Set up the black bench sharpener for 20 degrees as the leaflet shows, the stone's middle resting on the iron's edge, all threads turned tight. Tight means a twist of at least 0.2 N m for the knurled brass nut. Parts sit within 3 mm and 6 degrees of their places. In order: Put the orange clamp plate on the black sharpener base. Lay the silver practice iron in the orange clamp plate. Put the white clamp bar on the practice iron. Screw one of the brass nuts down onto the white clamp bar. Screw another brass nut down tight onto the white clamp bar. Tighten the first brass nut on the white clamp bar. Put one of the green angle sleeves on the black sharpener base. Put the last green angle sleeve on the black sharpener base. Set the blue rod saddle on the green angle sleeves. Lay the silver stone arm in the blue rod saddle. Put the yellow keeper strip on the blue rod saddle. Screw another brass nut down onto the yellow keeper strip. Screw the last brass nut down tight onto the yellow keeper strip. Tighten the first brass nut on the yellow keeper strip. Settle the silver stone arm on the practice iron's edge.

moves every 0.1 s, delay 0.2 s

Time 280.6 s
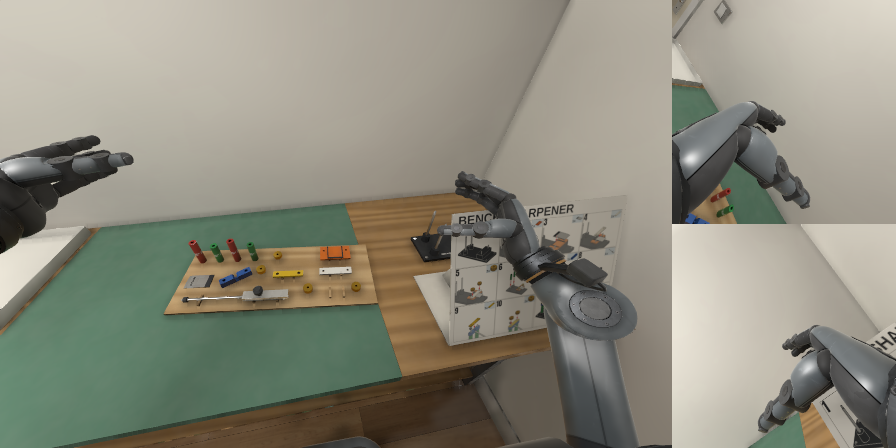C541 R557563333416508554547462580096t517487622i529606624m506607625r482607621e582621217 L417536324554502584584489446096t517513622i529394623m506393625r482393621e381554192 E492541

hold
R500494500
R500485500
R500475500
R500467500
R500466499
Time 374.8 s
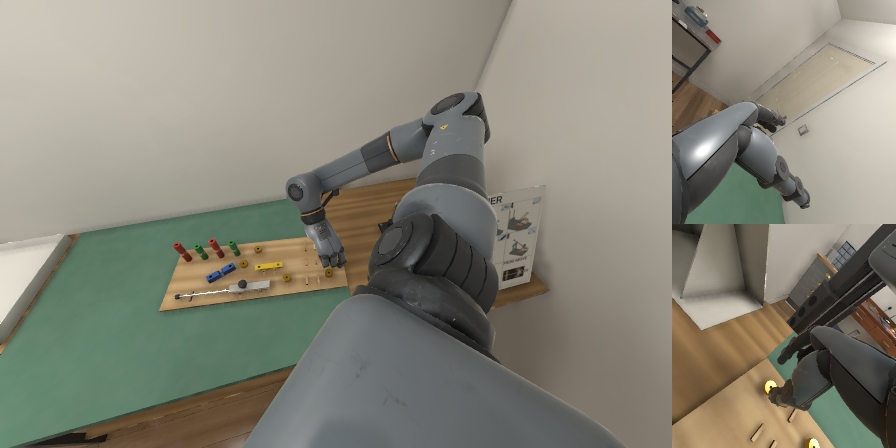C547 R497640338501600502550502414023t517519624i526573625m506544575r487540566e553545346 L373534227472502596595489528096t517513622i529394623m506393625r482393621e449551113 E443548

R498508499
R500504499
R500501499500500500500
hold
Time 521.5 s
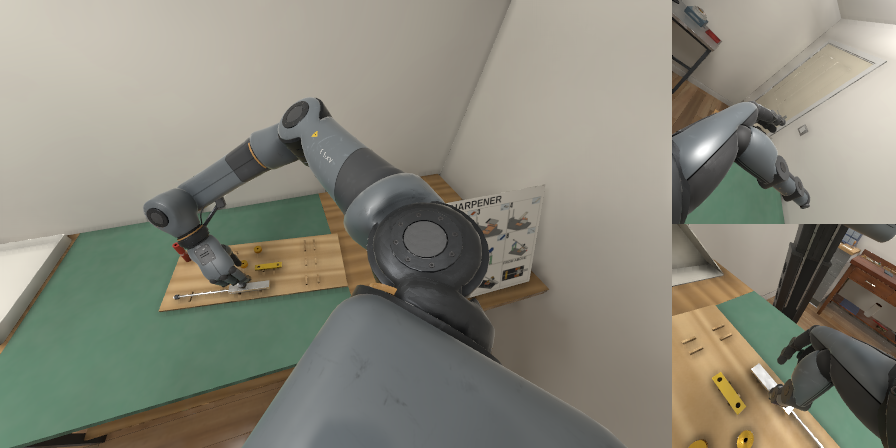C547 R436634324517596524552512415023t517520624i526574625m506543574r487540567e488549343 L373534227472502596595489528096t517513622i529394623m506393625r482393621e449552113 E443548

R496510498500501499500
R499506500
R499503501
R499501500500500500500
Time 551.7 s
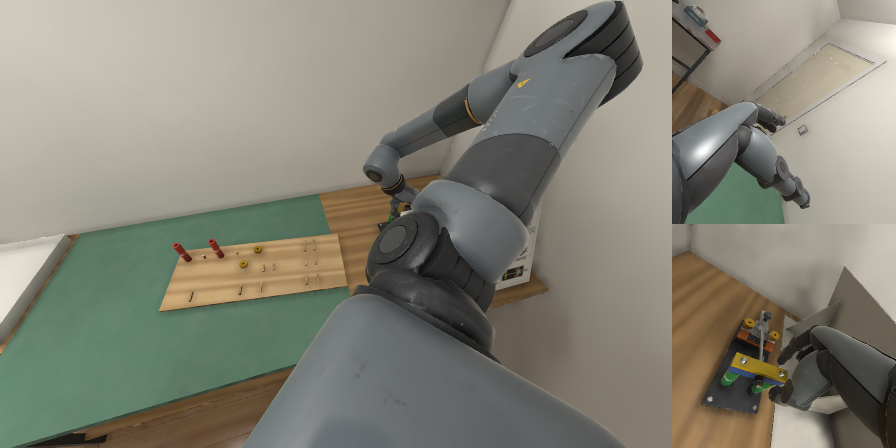C547 R555628374501600500600499500023t517520624i526573625m506544570r487541563e569519326 L373534227472502596595489528096t517513622i529394623m506393625r482393621e449552113 E443548

R500499500
R500498500m500500501
R500496500
R500491500
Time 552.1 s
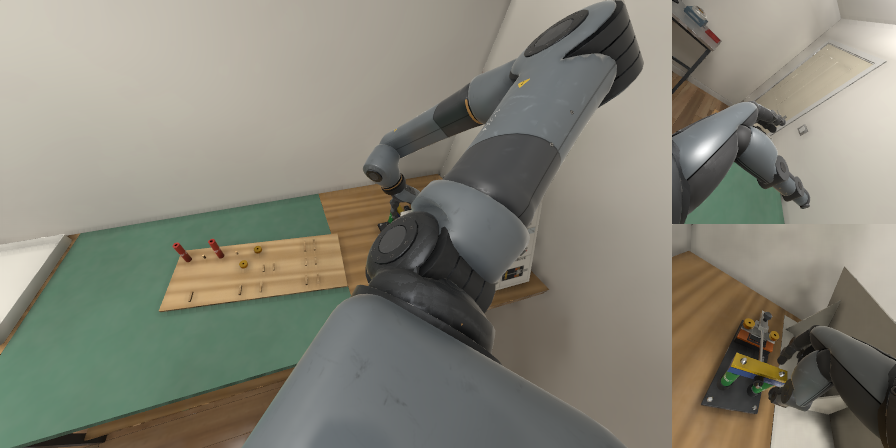C547 R555628374501600500600499500023t517519624i526573625m506544574r487540566e569519326 L373534227472502596595489528096t517513622i529394623m506393625r482393621e449552113 E443548

R499484500
R494478499503502500500
R487476497507505501500
R480481496510508502500
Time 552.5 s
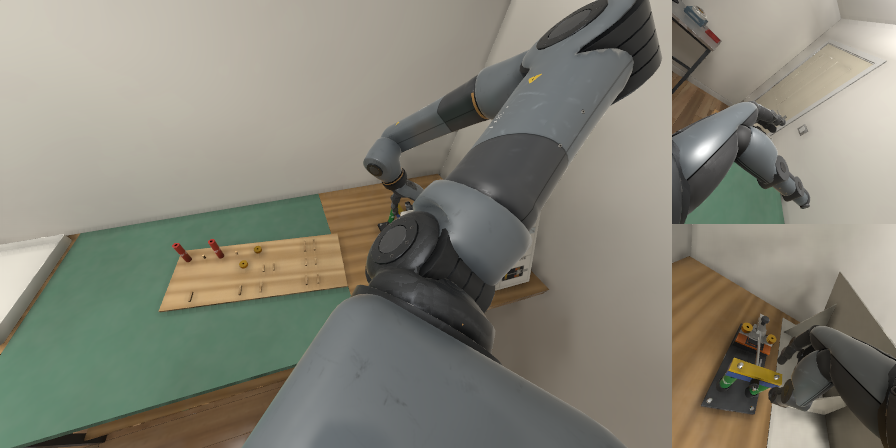C547 R554623374501600501600499500023t517519624i526573625m506544575r487540566e570517324 L373534227472502596595489528096t517513622i529394623m506393625r482393621e449552113 E443548

R474492495512510502500
R471500495513511503500
R471505495514511504500
R472506495514510504500
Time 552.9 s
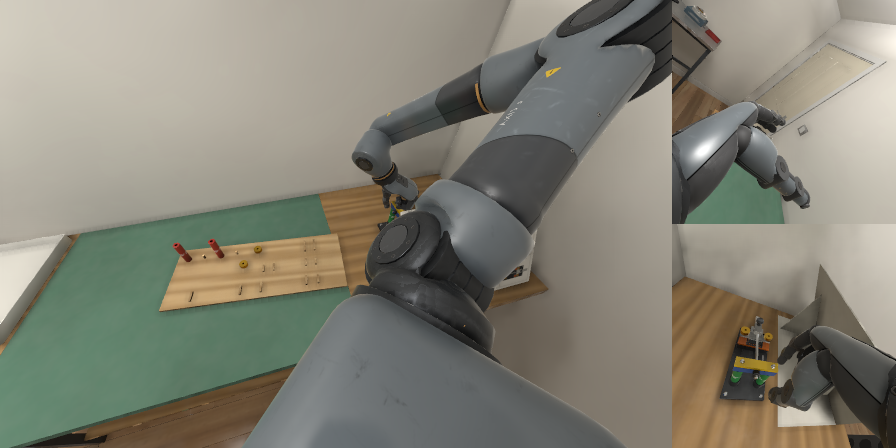C547 R545617373499598517599504487023t517519624i526573625m506544575r487540566e571515322 L373534227472502596595489528096t517513622i529394623m506393625r482393621e449552113 E443548

R471506495513510505500
R471505495513510506500
R471506494513511506500
R468505495512511508500
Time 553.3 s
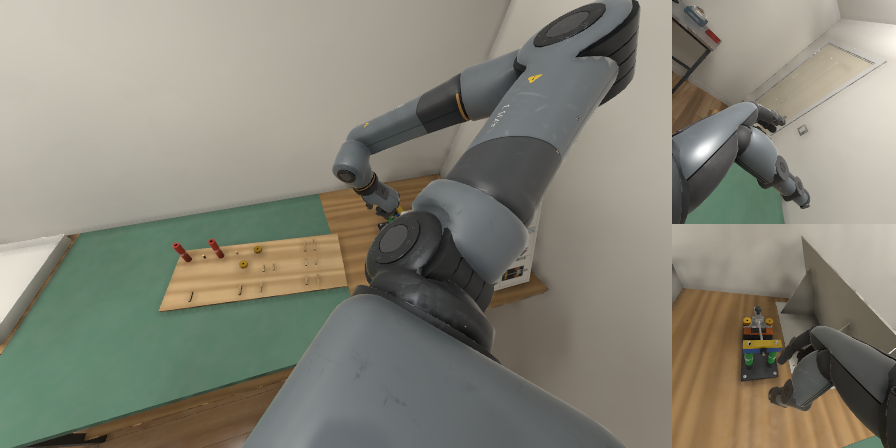C547 R532619371496593538595515473023t517519624i526573625m506544575r487540566e569518326 L373534227472502596595489528096t517513622i529394623m506393625r482393621e449552113 E443548

R465505495510511510500
R463504495507511512500
R462502495503511513500
R461501495500511514500
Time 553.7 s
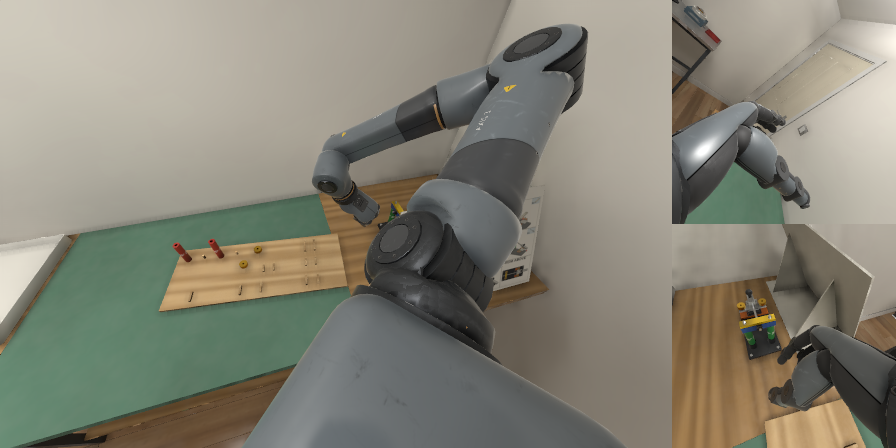C547 R517621369492584554586533462023t517519624i526573625m506544575r487540566e565524333 L373534227472502596595489528096t517513622i529394623m506393625r482393621e449552113 E443548

R462501496497511515500
R462500497496510515500
R462499496496509515500
R463500496495509514500
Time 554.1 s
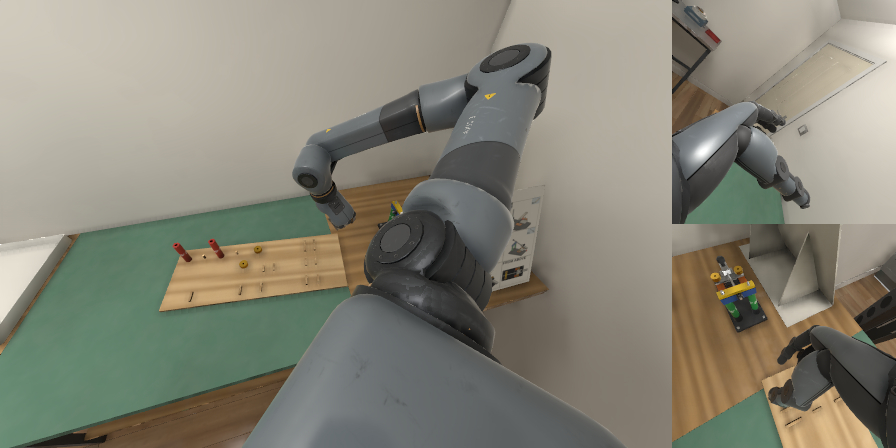C547 R499621367483582555569549447023t517519624i526573625m506544575r487540566e561529338 L373534227472502596595489528096t517513622i529394623m506393625r482393621e449552113 E443548

R463500496495510514500
R462501496494510513500
R460503496492510512500
R461506497490511510500
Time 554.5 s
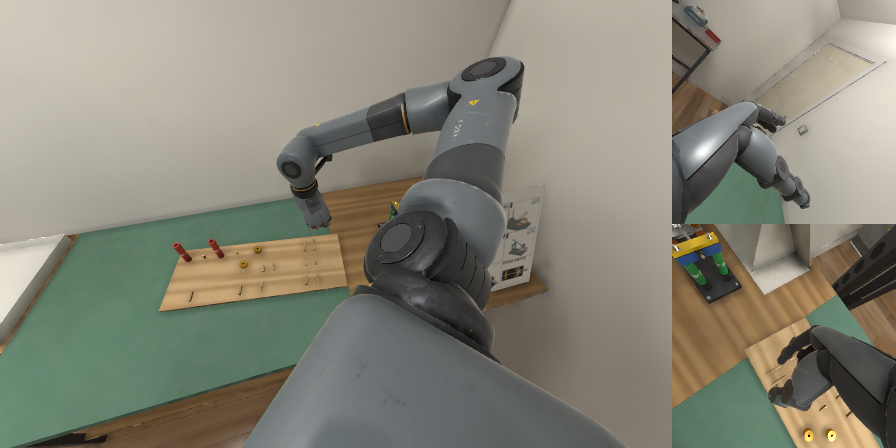C547 R482621365474582552549557434023t517519624i526573625m506544575r487540566e557533342 L373534227472502596595489528096t517513622i529394623m506393625r482393621e449552113 E443548

R462509497488511506500e475518514
R464511498487511503500
R467512498486510500500
R469514498485510497500
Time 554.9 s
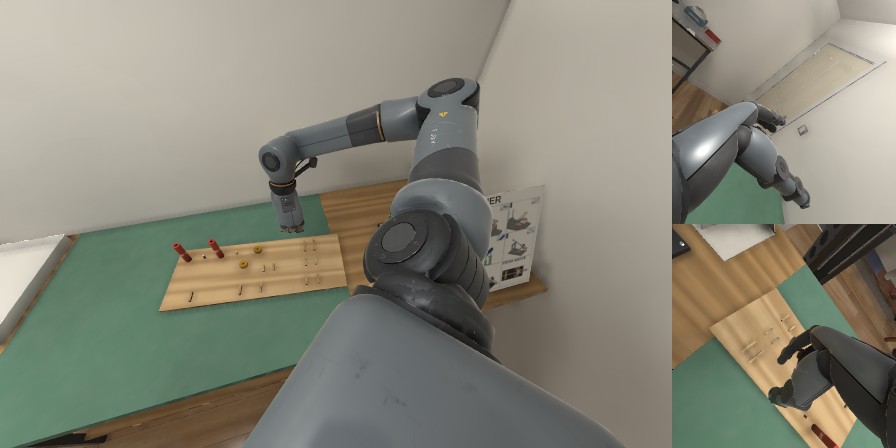C547 R465625363473586542530549418023t517519624i526573625m506544575r487540566e548541347 L373534227472502596595489528096t517513622i529394623m506393625r482393621e449552113 E443548

R470515499486510496500
R471515499487510495500
R471515498487510495500
R470515498487510495500
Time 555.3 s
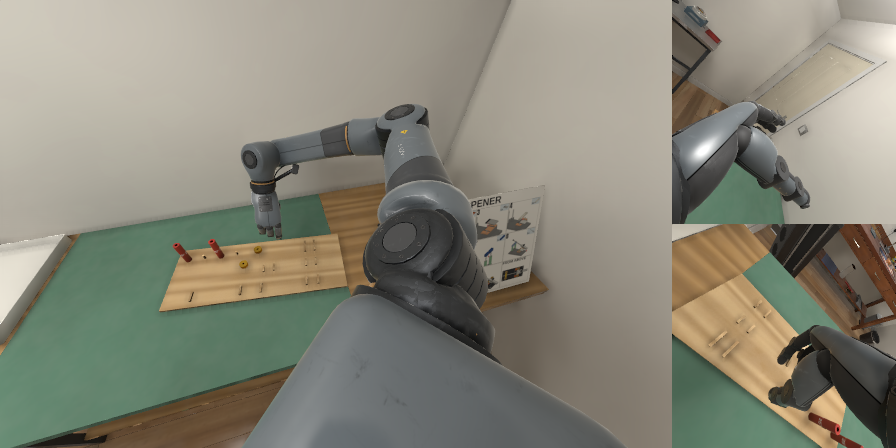C547 R452631361483595525518528406023t517519624i526573625m506544575r487540566e533552352 L373534227472502596595489528096t517513622i529394623m506393625r482393621e449552113 E443548

R472515499488510494500
R474516500490509494500
R478517500492508495500
R485516500494506497500
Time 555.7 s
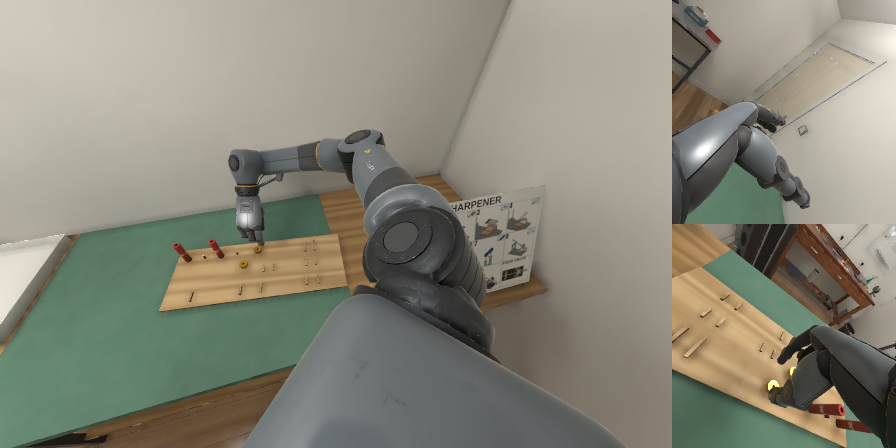C547 R439638360495600508505508400023t517519624i526573625m506544575r487540566e515563351 L373534227472502596595489528096t517513622i529394623m506393625r482393621e449552113 E443548

R492514500497503499500
R497510500
R499506501500501500500
R500503501
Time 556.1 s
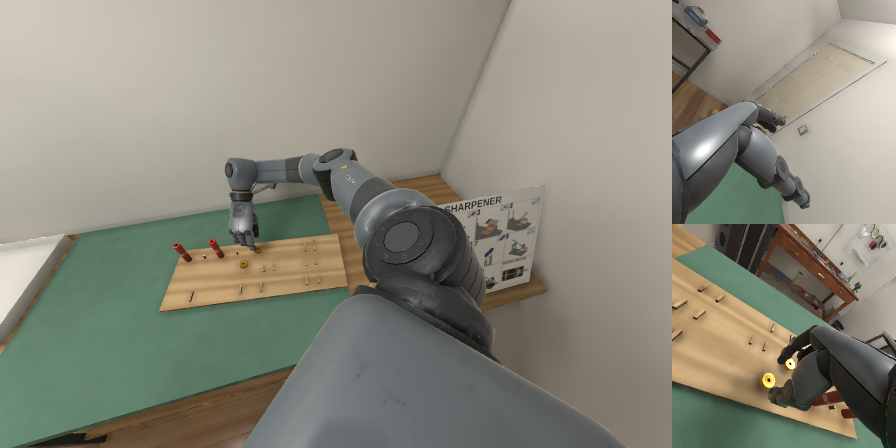C547 R434645359500600500498500400023t517519624i526573625m506544575r487540566e503571346 L373534227472502596595489528096t517513622i529394623m506393625r482393621e449552113 E443548

hold
hold
R500501500
R500506499
R500512498501500499500
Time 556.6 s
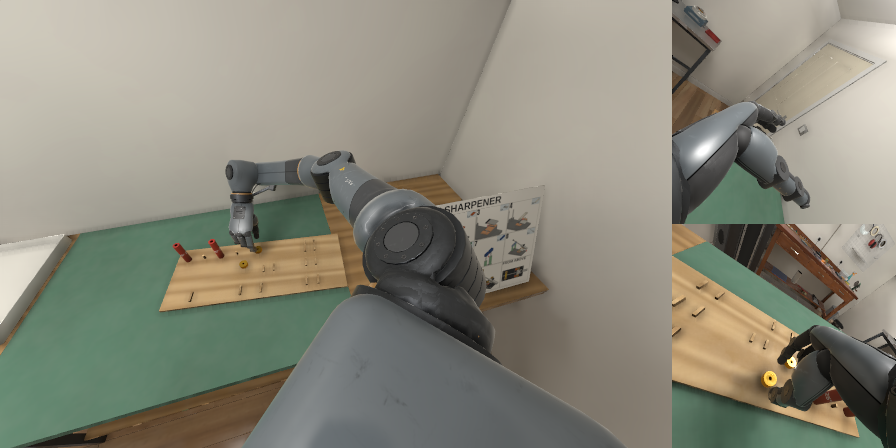C547 R433646359500600500497500400023t517519624i526573625m506544575r487540566e502572345 L373534227472502596595489528096t517513622i529394623m506393625r482393621e449552113 E443548

R500514498
R500514499
R500511499500499500500
R500507500
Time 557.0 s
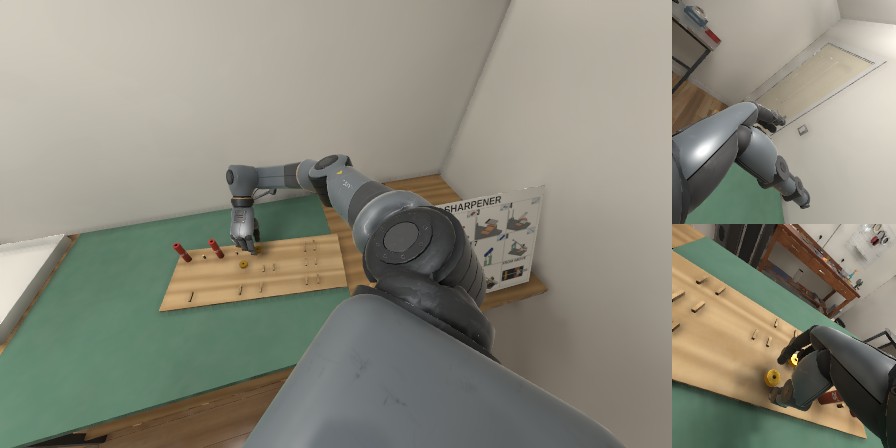C547 R433651359501600500497500400023t517519624i526573625m506544575r487540566e500574344 L373534227472502596595489528096t517513622i529394623m506393625r482393621e449552113 E443548

R500504500
R500503500
hold
hold
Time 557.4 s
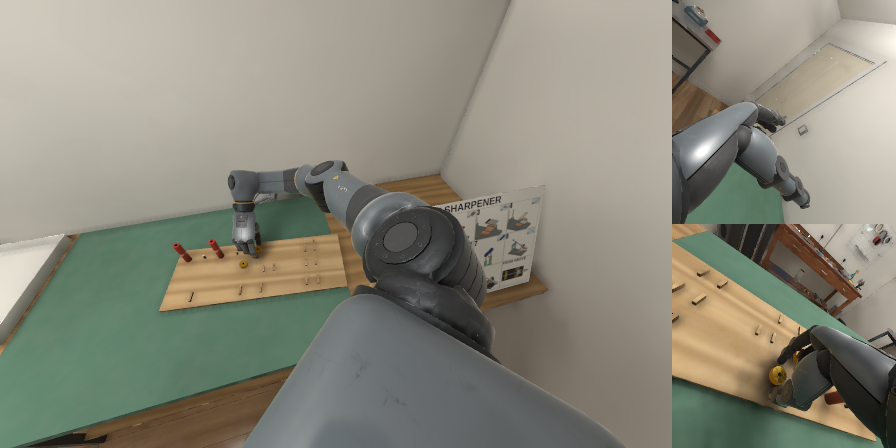C547 R433654358501600500498500400023t517519624i526573625m506544575r487540566e498576343 L373534227472502596595489528096t517513622i529394623m506393625r482393621e449552113 E443548

hold
Rt500506500i500494500
hold
Ri500494500
Rt500505500i500494500
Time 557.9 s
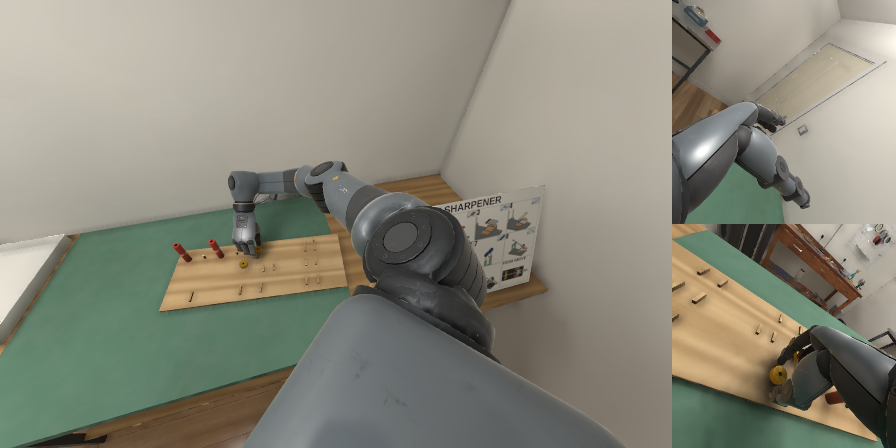C547 R433655358501600500498500400019t517522624i526571625m506544575r487540566e498576343 L373534227472502596595489528096t517513622i529394623m506393625r482393621e449552113 E443548

Rt500504500i500494500
Rt500504500i500494500
Rt500502499i500496499
Rt501508498i500492497m500500498r500500498
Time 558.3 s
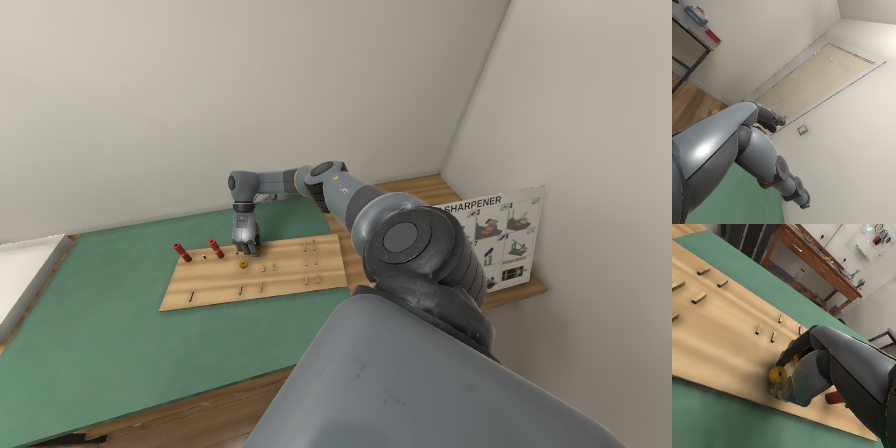C547 R433655358501600500498500400012t517526624i525565626m506544575r487540566e498576343 L373534227472502596595489528096t517513622i529394623m506393625r482393621e449552113 E443548

Rt501513496i499488495m500500497r500500497
Rt501514496
Rt502514496i499487496m500500497r500500497
Rt503513497m500500497r500500497
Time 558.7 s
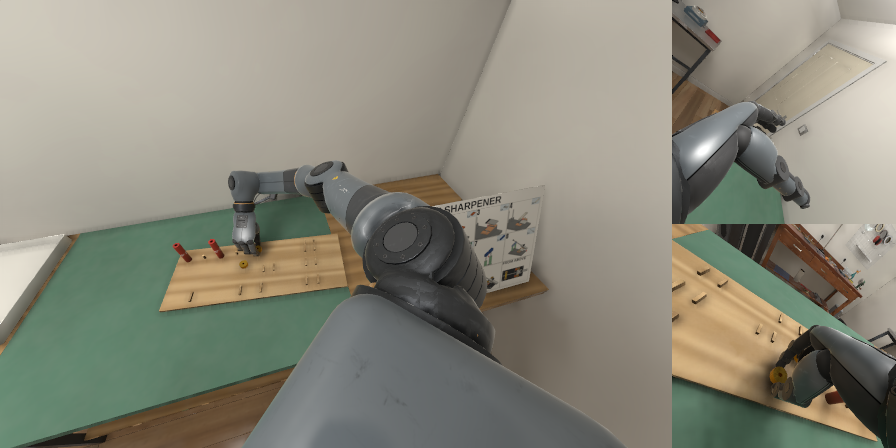C547 R433655358501600500498500400010t516527623i525563625m506544573r487540564e498576343 L373534227472502596595489528096t517513622i529394623m506393625r482393621e449552113 E443548

Rm500500497
Rm500500497r500500497
hold
R500499500m500500497r500501497
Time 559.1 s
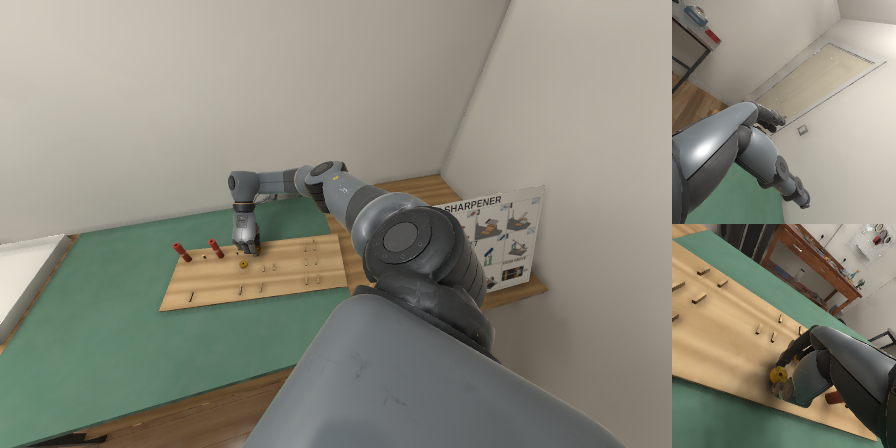C547 R433655358501600500498500400009t516528623i525563625m506544569r487540561e498576343 L373534227472502596595489528096t517513622i529394623m506393625r482393621e449552113 E443548

R500497500
R502492501m500500497r500501498
R504485501501501501500
R510480502504503503500
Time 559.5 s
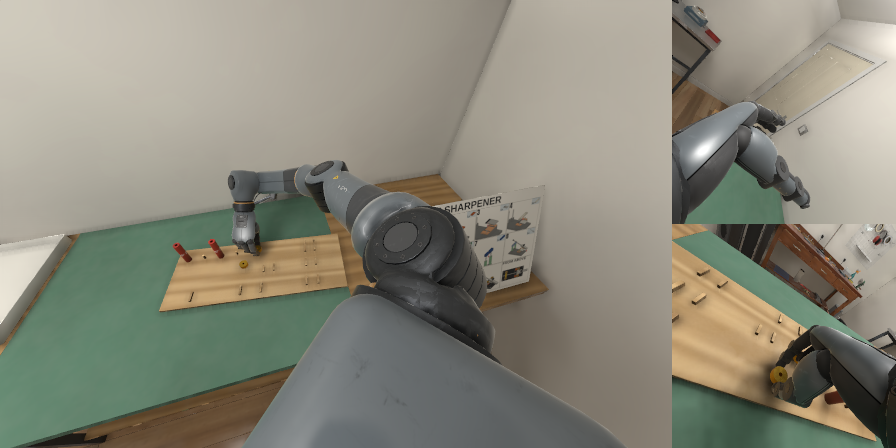C547 R434654358501600500498500400009t516528623i525563625m506544566r487541558e499576343 L373534227472502596595489528096t517513622i529394623m506393625r482393621e449552113 E443548

R518478503507504505500m500501498r500501499
R526479504510505507500
R530480504512506509500
R532481504512507510500
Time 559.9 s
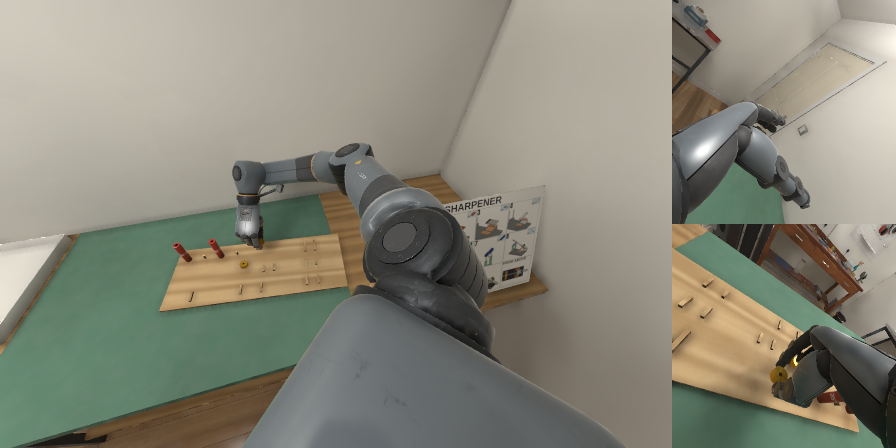C547 R439645360495599509493508401010t516528623i525563625m506544564r487542557e511569348 L373535227472502596595489528096t517513622i529394623m506393625r482393621e449552113 E443548

R532482504511507511500
R532483505511506511500
R532484505512506511500
R536484505511507510500
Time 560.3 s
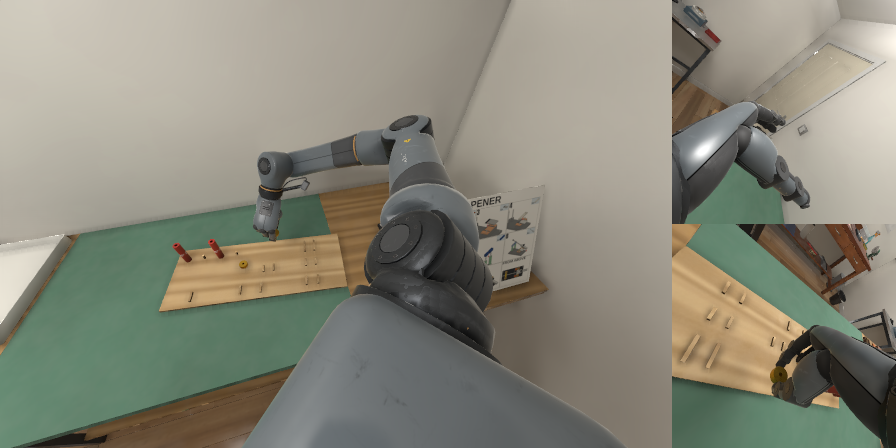C547 R452637363481594529480525405010t516528623i525563625m506545563r486543556e536556351 L373534227472502596595489528096t517513622i529394623m506393625r482393621e449552113 E443548

R541484507510508510500
R545486509509509508500
R547489511506510505500t504513497
R548492512503511502500
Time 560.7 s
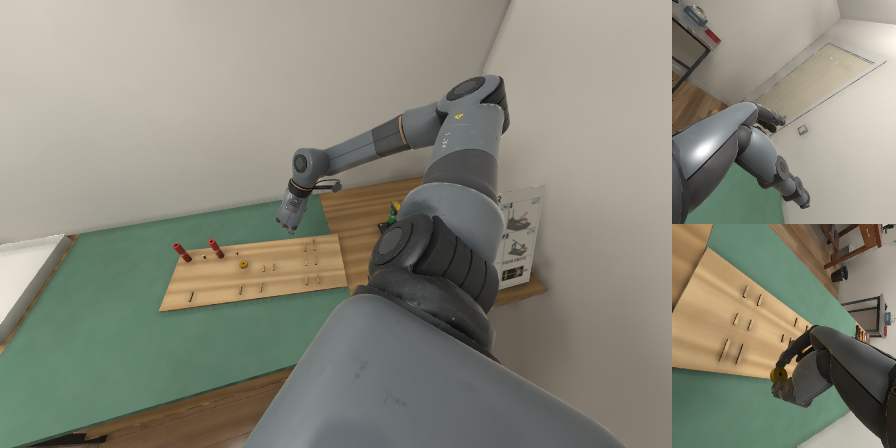C547 R469630367472584546464536414010t516528623i525563625m506545563r486543556e556539343 L373534227472502596595489528096t517513622i529394623m506393625r482393621e449552113 E443548

R549495513501512500500e514471475
R549497513501512499500e513479477
R548497513500512499500
R549496512499512498500
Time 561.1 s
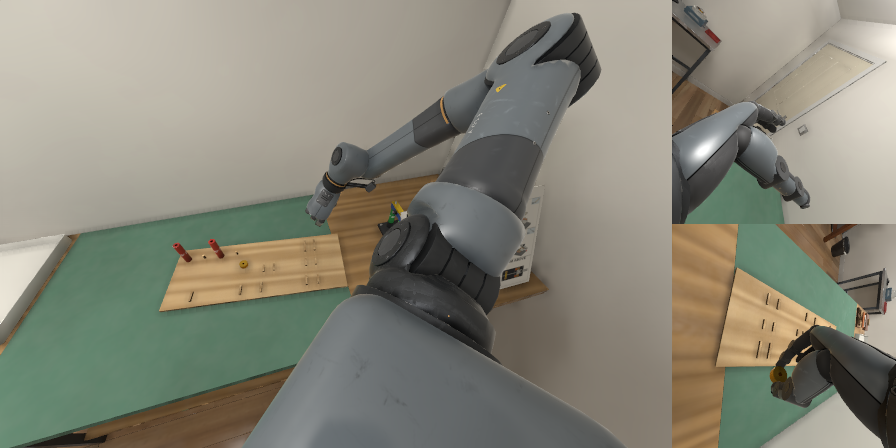C547 R490626373478581555449539423010t517528623i525563625m506545563r486543556e565522332 L373534227472502596595489528096t517513622i529394623m506393625r482393621e449552113 E443548

R549494513497511499500
R547493513493511500500
R545492513489510500500
R540491513486509500500
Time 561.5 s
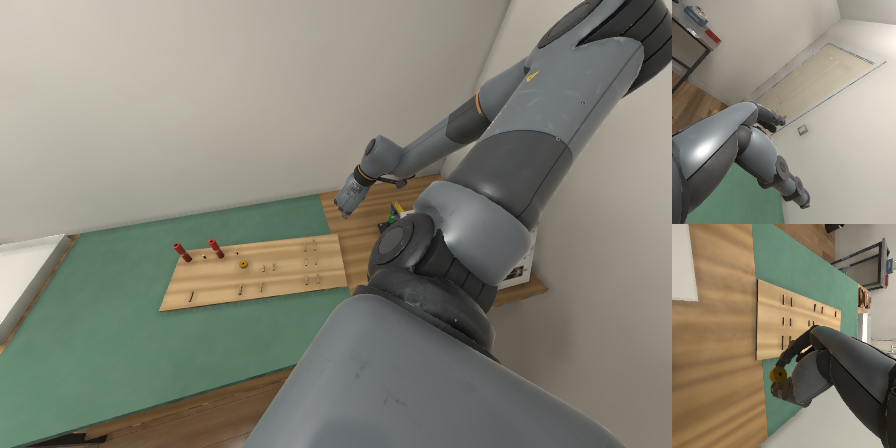C547 R512624379489583554437537431010t517528623i525563625m506545563r486543556e570515323 L373534227472502596595489528096t517513622i529394623m506393625r482393621e449552113 E443548

R536490512484508500500
R532491511484507500500
R530491511484506500500
R530491510484506499500
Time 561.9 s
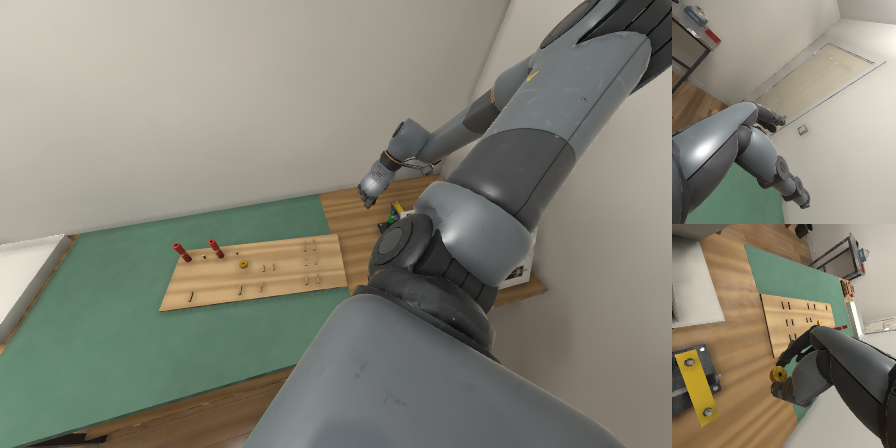C547 R530620384495593536428522434010t517528623i525563625m506545563r486543556e570514321 L373534227472502596595489528096t517513622i529394623m506393625r482393621e449552113 E443548

R530492510484507499500
R527495509486506499500
R523498508488505499500
R516502505491504499500
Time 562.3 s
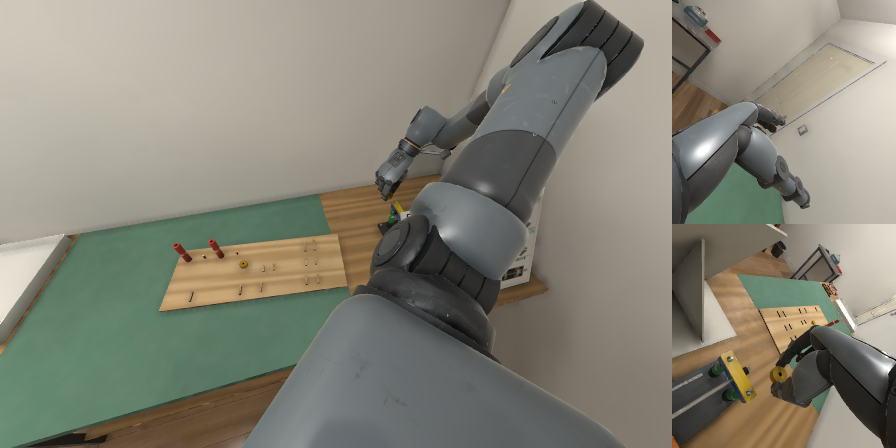C547 R543617388498599513422507438010t517528623i525563625m506545563r486543556e568519327 L373534227472502596595489528096t517513622i529394623m506393625r482393621e449552113 E443548

R509506503495503499500
R505507501498501499500
R502505500
R501503500
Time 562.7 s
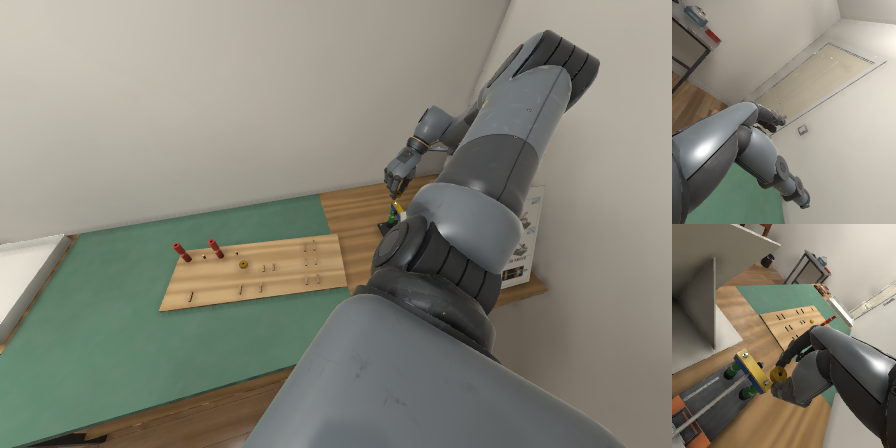C547 R550618390500600501419501442010t517528623i525563625m506545563r486543556e566525332 L373534227472502596595489528096t517513622i529394623m506393625r482393621e449552113 E443548

R501502500499500500500
hold
hold
hold
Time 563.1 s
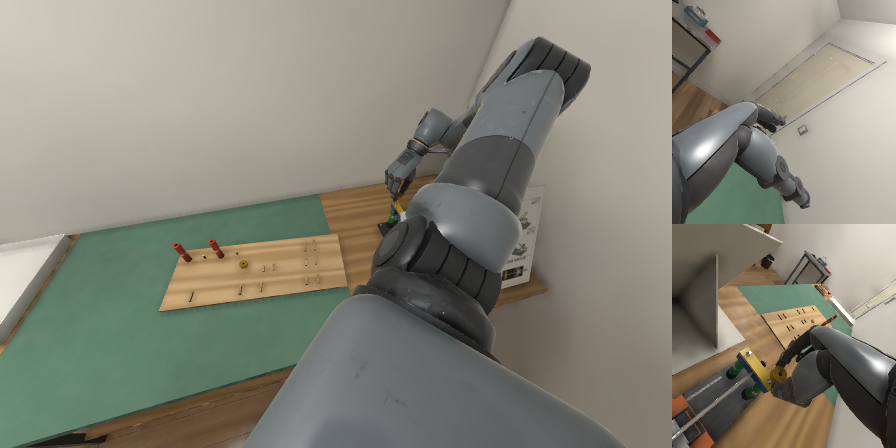C547 R550620390500600500419500442010t517528623i525563625m506545563r486543556e566527334 L373534227472502596595489528096t517513622i529394623m506393625r482393621e449552113 E443548

hold
R500500500501500499500
R499502500
R499504500500500499500
R499505501500500498500
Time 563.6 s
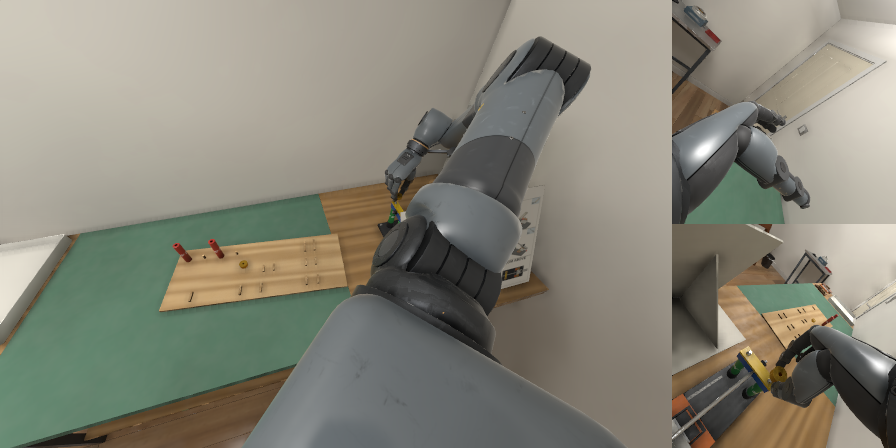C547 R550620390501600501419501442010t517528623i525563625m506545563r486543556e566527334 L373534227472502596595489528096t517513622i529394623m506393625r482393621e449552113 E443548

R499505501
R499505500501500499500
R500505500
R500504500t501513497
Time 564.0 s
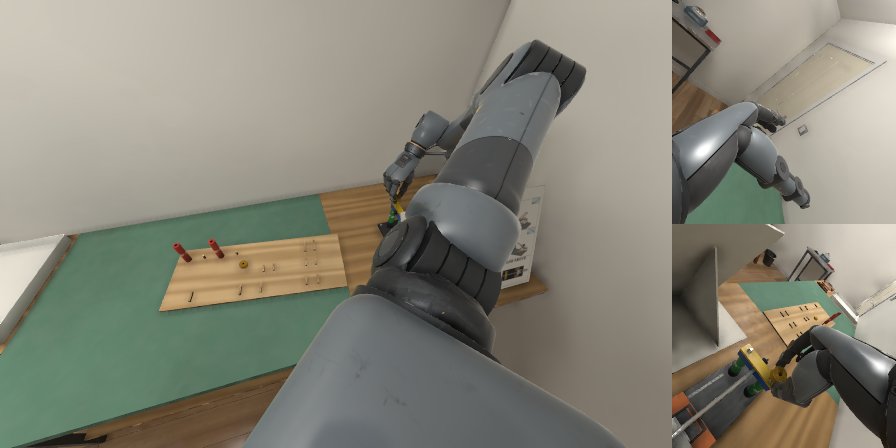C547 R550622390503600501419503442010t517528623i525563625m506545563r486543556e566527334 L373534227472502596595489528096t517513622i529394623m506393625r482393621e449552113 E443548

R500504500
R500505500
R500504500
R500500500
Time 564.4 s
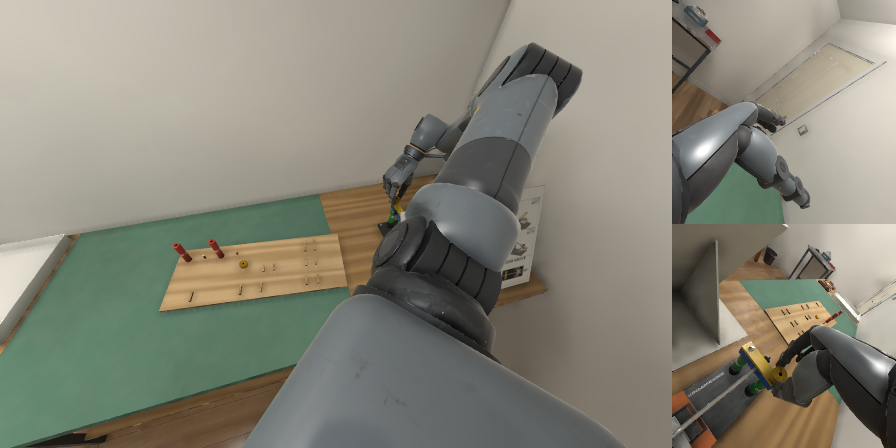C547 R550624390503600501419504442010t516528623i525563625m506545563r486543556e566528335 L373534227472502596595489528096t517513622i529394623m506393625r482393621e449552113 E443548

hold
hold
hold
hold
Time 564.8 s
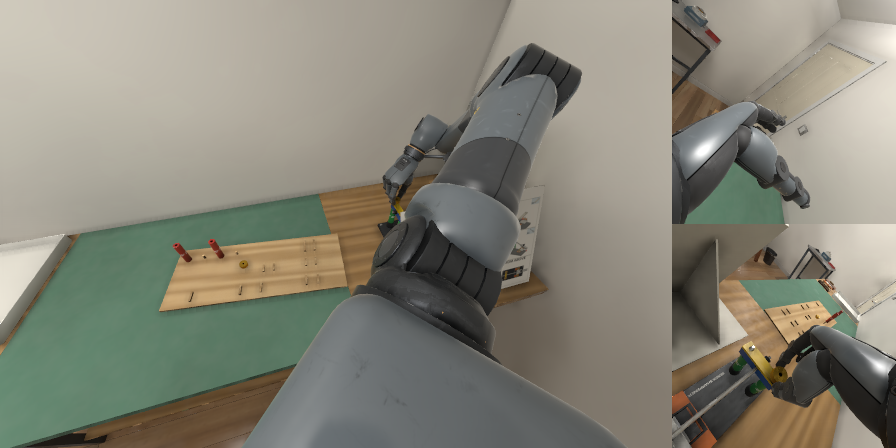C547 R550625390503600501419503442010t516528623i525563625m506545563r486543556e566528335 L373534227472502596595489528096t517513622i529394623m506393625r482393621e449552113 E443548

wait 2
R500500501500509500500
R500501501501524500500t504513497
R501501501501533500500
R501500501501535501500
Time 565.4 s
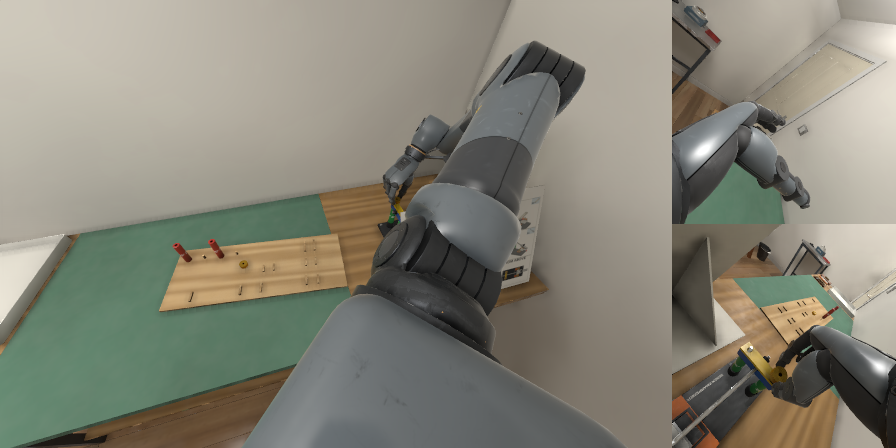C547 R550625390503600501413503451010t516527623i525563625m506545563r486543556e566528334 L373534227472502596595489528096t517513622i529394623m506393625r482393621e449552113 E443548

R501500501501527501500
R501501500501513500500
R500501500
R500500500500501500500
